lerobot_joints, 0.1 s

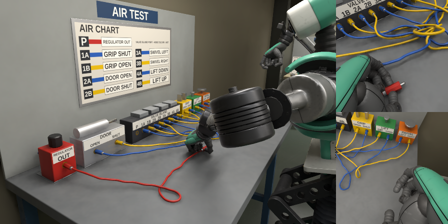R joints 141 109 -85 116 -74 108 -143, 309 -423 283, -19 40 -90, 93 -21 -29, 20, tips 16 22 106, 17 72 108, 6 43 74, -10 40 66, -22 40 59. L joints 101 75 -115 135 -131 32 -109, 411 115 5, -10 -41 -90, -97 26 -1, 2, tips 18 -33 106, 18 -57 108, 6 -43 73, -10 -40 65, -22 -39 59. Torso joints 196. Base. Camera 35 917 404, 54 -80 -27, -83 -56 0
{"right_j1.pos": 141.5, "right_j2.pos": 108.7, "right_j3.pos": -85.2, "right_j4.pos": 116.3, "right_j5.pos": -74.0, "right_j6.pos": 108.1, "right_j7.pos": -143.0, "right_grip.pos": 21, "right_thumb_x.pos": 16.3, "right_thumb_y.pos": 22.0, "right_thumb_z.pos": 105.9, "right_index_x.pos": 16.6, "right_index_y.pos": 71.6, "right_index_z.pos": 107.8, "right_middle_x.pos": 6.0, "right_middle_y.pos": 43.3, "right_middle_z.pos": 74.2, "right_ring_x.pos": -9.8, "right_ring_y.pos": 40.0, "right_ring_z.pos": 65.8, "right_little_x.pos": -21.6, "right_little_y.pos": 39.5, "right_little_z.pos": 59.1, "left_j1.pos": 101.3, "left_j2.pos": 75.3, "left_j3.pos": -114.9, "left_j4.pos": 134.8, "left_j5.pos": -131.3, "left_j6.pos": 32.2, "left_j7.pos": -109.0, "left_grip.pos": 2, "left_thumb_x.pos": 17.6, "left_thumb_y.pos": -32.9, "left_thumb_z.pos": 106.0, "left_index_x.pos": 18.4, "left_index_y.pos": -57.1, "left_index_z.pos": 107.6, "left_middle_x.pos": 6.3, "left_middle_y.pos": -43.5, "left_middle_z.pos": 73.3, "left_ring_x.pos": -10.0, "left_ring_y.pos": -40.2, "left_ring_z.pos": 65.5, "left_little_x.pos": -21.6, "left_little_y.pos": -39.3, "left_little_z.pos": 58.9, "t1.pos": 196.2, "forward.pos": 0.0, "left.pos": 0.0, "turn_left.pos": 0.0}

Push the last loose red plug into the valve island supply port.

{"right_j1.pos": 141.5, "right_j2.pos": 108.7, "right_j3.pos": -85.2, "right_j4.pos": 116.3, "right_j5.pos": -74.0, "right_j6.pos": 108.1, "right_j7.pos": -143.0, "right_grip.pos": 21, "right_thumb_x.pos": 16.2, "right_thumb_y.pos": 21.5, "right_thumb_z.pos": 106.1, "right_index_x.pos": 16.4, "right_index_y.pos": 71.5, "right_index_z.pos": 107.8, "right_middle_x.pos": 6.3, "right_middle_y.pos": 43.6, "right_middle_z.pos": 73.8, "right_ring_x.pos": -9.8, "right_ring_y.pos": 40.0, "right_ring_z.pos": 65.9, "right_little_x.pos": -21.4, "right_little_y.pos": 39.5, "right_little_z.pos": 58.8, "left_j1.pos": 104.1, "left_j2.pos": 76.7, "left_j3.pos": -113.4, "left_j4.pos": 136.4, "left_j5.pos": -125.5, "left_j6.pos": 34.6, "left_j7.pos": -112.2, "left_grip.pos": 0, "left_thumb_x.pos": 20.6, "left_thumb_y.pos": -54.9, "left_thumb_z.pos": 92.0, "left_index_x.pos": 23.4, "left_index_y.pos": -37.1, "left_index_z.pos": 92.6, "left_middle_x.pos": 6.3, "left_middle_y.pos": -43.5, "left_middle_z.pos": 70.8, "left_ring_x.pos": -10.0, "left_ring_y.pos": -40.2, "left_ring_z.pos": 62.9, "left_little_x.pos": -20.5, "left_little_y.pos": -39.2, "left_little_z.pos": 56.3, "t1.pos": 196.3, "forward.pos": -0.2, "left.pos": 0.0, "turn_left.pos": 0.0}
